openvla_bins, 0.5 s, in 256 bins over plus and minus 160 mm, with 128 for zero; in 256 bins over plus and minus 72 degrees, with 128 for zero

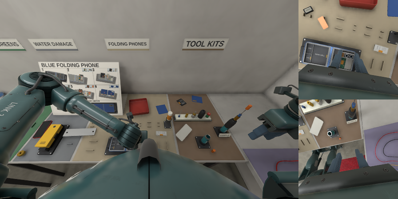R 380 123 338, -1 69 72, 100 0 1, 43. L -63 194 508, 0 38 92, 100 0 1, 37. Base. Head 0 46. Camera 1359, 0 -69 -72

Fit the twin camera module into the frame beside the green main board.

128 128 128 128 128 128 99 130 132 135 128 128 128 62 128 128 128 128 128
